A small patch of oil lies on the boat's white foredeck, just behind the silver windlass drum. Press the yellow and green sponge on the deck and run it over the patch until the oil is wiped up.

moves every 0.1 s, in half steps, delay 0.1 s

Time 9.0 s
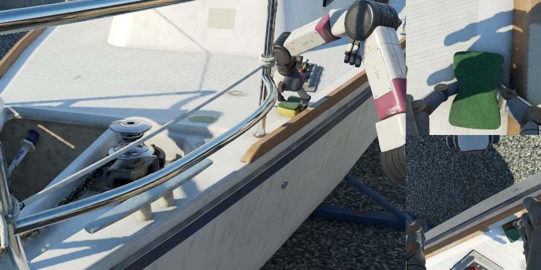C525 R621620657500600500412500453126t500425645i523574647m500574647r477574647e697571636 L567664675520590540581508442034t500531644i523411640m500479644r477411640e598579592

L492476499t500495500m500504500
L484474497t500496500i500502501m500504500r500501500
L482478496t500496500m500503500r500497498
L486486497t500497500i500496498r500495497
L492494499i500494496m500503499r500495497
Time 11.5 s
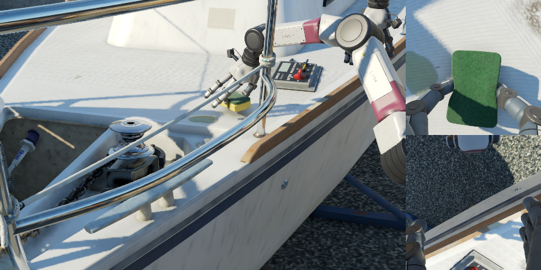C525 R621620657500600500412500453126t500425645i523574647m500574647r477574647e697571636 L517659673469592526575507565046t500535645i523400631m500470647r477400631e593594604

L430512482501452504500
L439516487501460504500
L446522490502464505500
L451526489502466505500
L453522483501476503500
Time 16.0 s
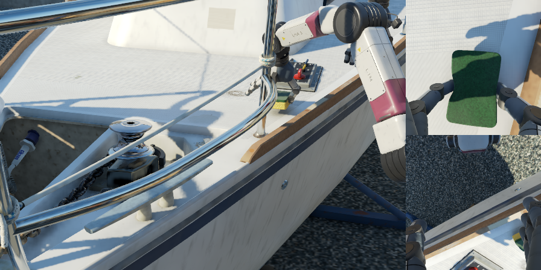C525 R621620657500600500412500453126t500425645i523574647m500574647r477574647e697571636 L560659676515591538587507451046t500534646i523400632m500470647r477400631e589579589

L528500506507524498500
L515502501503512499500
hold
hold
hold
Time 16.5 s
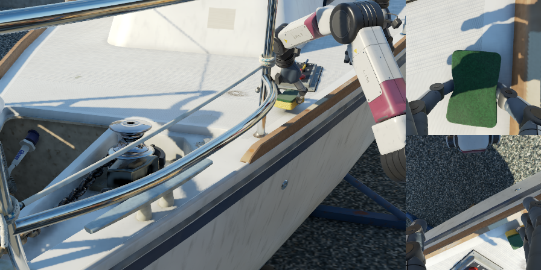C525 R621620657500600500412500453126t500425645i523574647m500574647r477574647e697571636 L564659676520590539581508441046t500534646i523400632m500470647r477400631e587578587

L501510498
L503522497
L505528498t500498499i500497498m500502499r500499500
L505524498t500502499i500497497m500497499r500498499
L503514499t500504499m500494499
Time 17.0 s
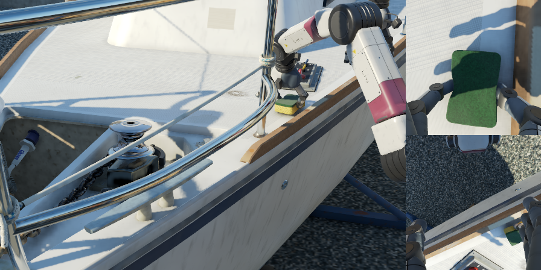C525 R621620657500600500412500453126t500425645i523574647m500574647r477574647e697571636 L565664676520590539581508441050t500536645i523399630m500468647r477398630e587579588

Lm500495500r500499499
Lt500502500m500497500
hold
hold
Lt500505500m500495499
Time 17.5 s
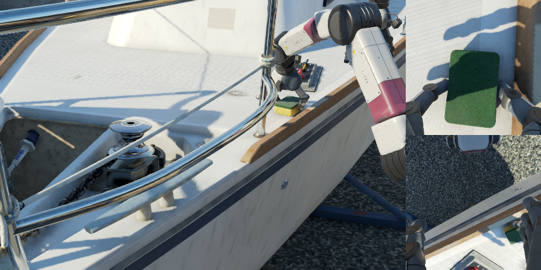C525 R621620657500600500412500453126t500425645i523574647m500574647r477574647e697571636 L565664676520590539581508441061t500540645i523397629m500461647r477399630e586579588

Lt500510500m500491499
hold
Lt500505500m500496500
L500498500t500503500m500497501
L499484497t500504500m500496501
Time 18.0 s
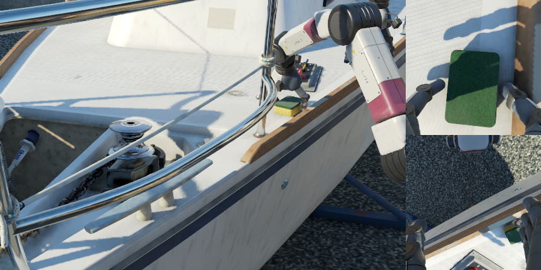C525 R621620657500600500412500453126t500425645i523574647m500574647r477574647e697571636 L565664676520590539581508441077t500548645i523397629m500453646r477399631e586579588

L497466497m500497500
L496444494t500505500m500496500
L494426492t500504500
L493414489t500511500m500490500
L492412487m500491500
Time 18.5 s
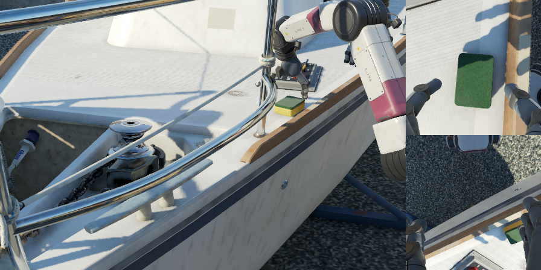C525 R621620657500600500412500453126t500425645i523574647m500574647r477574647e697571636 L564648674520590539581508441091t500555645i523397629m500446647r477399631e589575583

L491430488
L494454494
L496478499
L500494500
hold
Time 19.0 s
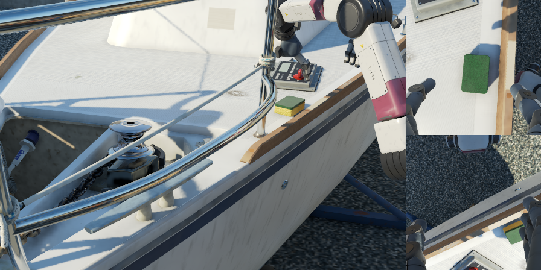C525 R621620657500600500412500453126t500425645i523574647m500574647r477574647e697571636 L563637672520590539581508441104t500561645i523397629m500440647r477399631e589573581

hold
hold
hold
hold
hold
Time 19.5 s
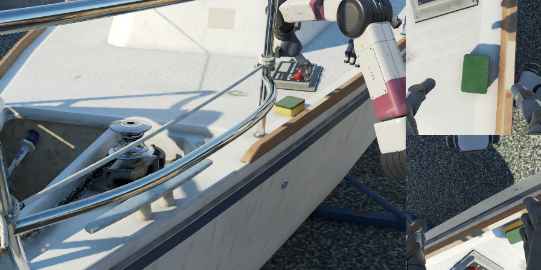C525 R621620657500600500412500453126t500425645i523574647m500574647r477574647e697571636 L563637672520590539581508441104t500562645i523397629m500440647r477399631e589573581

hold
hold
hold
hold
hold
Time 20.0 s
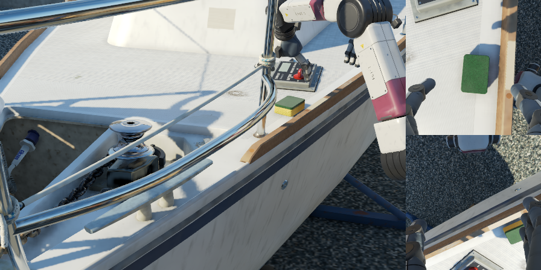C525 R621620657500600500412500453126t500425645i523574647m500574647r477574647e697571636 L563637672520590539581508441104t500562645i523397629m500440647r477399631e589573581

hold
hold
hold
hold
hold
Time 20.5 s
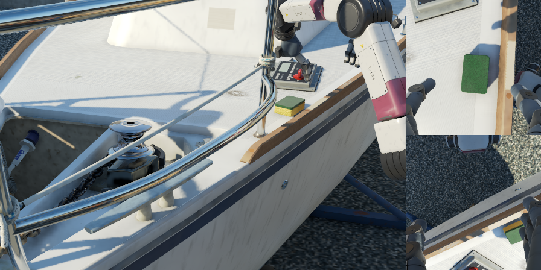C525 R621620657500600500412500453126t500425645i523574647m500574647r477574647e697571636 L563637672520590539581508441104t500562645i523397629m500440647r477399631e589573581

done
